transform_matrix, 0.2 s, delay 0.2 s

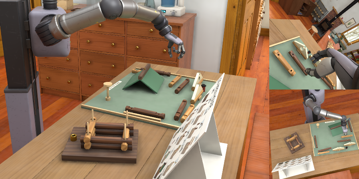R 630 -43 165, -2 0 -100, 92 -39 -2, 27, tips 12 20 104, 20 60 106, 5 59 105, -8 34 55. Base. Camera 335 -1615 643, 6 92 -38, 100 -6 2
matrix: 0.391 0.920 -0.017 0.630 0.920 -0.391 0.002 -0.043 -0.005 -0.016 -1.000 0.165; gripper: 0.027; thumb: 0.012 0.020 0.104; index: 0.020 0.060 0.106; middle: 0.005 0.059 0.105; ring: -0.008 0.034 0.055
base: 0.000 0.000 0.000

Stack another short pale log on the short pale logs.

matrix: 0.474 0.881 -0.002 0.648 0.881 -0.474 0.002 0.006 0.000 -0.003 -1.000 0.083; index: 0.020 0.059 0.106
